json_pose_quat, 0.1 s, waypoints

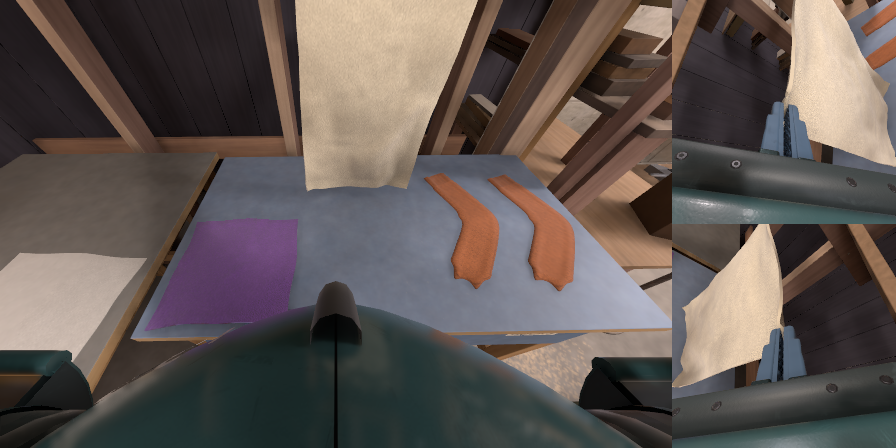R 596 -227 1289, 47 82 -33, 54 2 84, 2. L 588 54 1289, 59 -70 -40, -55 1 -84, 4. Base. Head 0 50. Camera 106 0 1245, 64 0 -77, 0 -100 0
{"right": {"position": [0.596, -0.227, 1.289], "rotation": [0.015, 0.392, 0.716, 0.578], "gripper": 0.002}, "left": {"position": [0.588, 0.054, 1.289], "rotation": [0.078, -0.446, 0.707, -0.543], "gripper": 0.004}, "base": [0.000, 0.000, 0.000], "head": [0.000, 0.873]}

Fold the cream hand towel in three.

{"right": {"position": [0.597, -0.227, 1.291], "rotation": [0.019, 0.389, 0.714, 0.582], "gripper": 0.000}, "left": {"position": [0.589, 0.054, 1.292], "rotation": [0.084, -0.443, 0.706, -0.546], "gripper": 0.000}}
